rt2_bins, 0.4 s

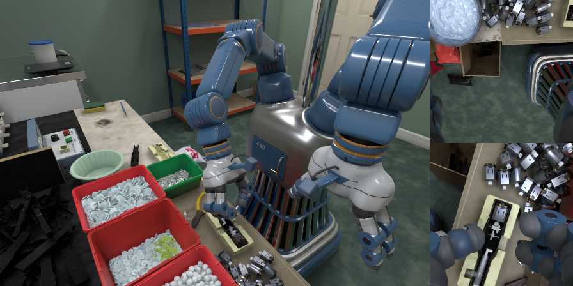R 543 254 104, 1 52 -86, 97 20 13, 27, tips 0 -26 108, 15 24 110, -15 24 110. L 500 440 217, 0 0 -100, 0 -100 0, 115, tips 0 72 116, 15 -71 117, -15 -71 117. Camera 795 560 510, -47 -71 -52, -83 55 -1

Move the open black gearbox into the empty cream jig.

0 128 128 122 128 128 128 194 128 128 128 128 128 128 128 128 128 128 128 123 128 128 128 0 128 128 128 128 128 128 128 128 128
